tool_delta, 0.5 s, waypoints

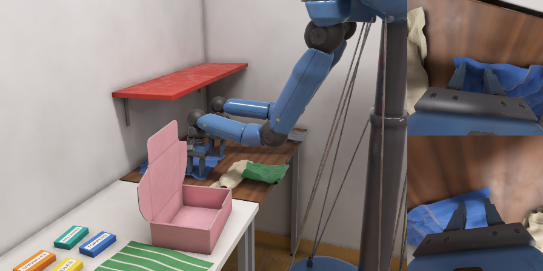R 30 616 1655, -8 100 3, 90 9 -42, 42. L -62 616 1441, -8 100 3, -90 -8 43, 42. Base. Camera 642, -1 31 95, 100 5 0

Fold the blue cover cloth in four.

R508501510491500500500 L505495511509500500500 B500500500
